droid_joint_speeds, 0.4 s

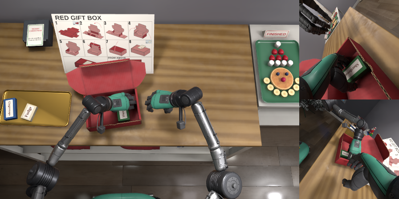R joints 71 49 -45 85 97 -87 -48, 543 -216 1001, 1 0 -100, 21 98 0, 44, tips 15 18 124, 21 77 125, 4 76 125, -12 77 121, -27 79 109. L joints 60 7 -44 71 56 -71 -48, 596 -57 883, 25 3 -97, -12 99 0, 62, tips 15 -7 124, 21 -85 126, 4 -85 125, -13 -85 121, -28 -88 109. Torso joints 242. Base. Camera 209 -161 2164, 31 -1 -95, -3 -100 0

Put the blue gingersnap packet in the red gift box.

[0.00, 0.00, 0.00, 0.00, 0.00, 0.00, 0.00, 0.54, 0.000, 0.000, 0.000, 0.000, 0.000, 0.000, 0.000, 0.000, 0.000, 0.000, 0.000, 0.000, 0.000, 0.000, 0.000, 0.03, 0.00, 0.01, 0.02, 0.01, -0.04, 0.02, 0.35, 0.000, 0.000, 0.000, 0.000, 0.000, 0.000, 0.000, 0.000, 0.000, 0.000, 0.000, 0.000, 0.000, 0.000, 0.000, 0.000, 0.000, 0.000, 0.000]
